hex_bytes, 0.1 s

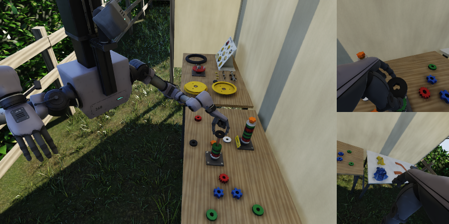R -398 474 443, 0 100 0, 70 0 -71, 96, tips 15 -12 123, 26 105 124, 5 106 125, -16 106 122, -40 102 103. L 301 814 841, -3 89 -45, -100 -4 -3, 33, tips 15 -13 124, 23 -78 126, 5 -45 63, -12 -43 56, -28 -40 51. Base. Camera 1867, 0 62 79, 100 0 0

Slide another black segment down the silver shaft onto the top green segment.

8008008008008008000008008008008008008008008008008008008008008008007DE7FE8277F37FE819D09800800800800800800800800800800800800800800800800800800
